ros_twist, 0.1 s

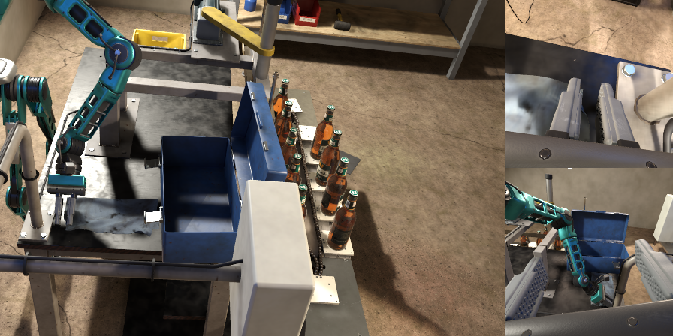R 350 -58 527, -8 99 -7, 96 9 26, 94. L 474 337 22, 78 2 -63, 3 -100 1, 20. Camera 1567 627 1177, -76 13 -64, 6 99 14

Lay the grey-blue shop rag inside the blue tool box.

right_twist: {linear: {x: 0.000, y: 0.000, z: 0.000}, angular: {x: 0.00, y: 0.00, z: 0.00}}
right_gripper: {position: 0.094}
left_twist: {linear: {x: -0.043, y: 0.002, z: 0.046}, angular: {x: 0.00, y: 0.00, z: 0.00}}
left_gripper: {position: 0.020}
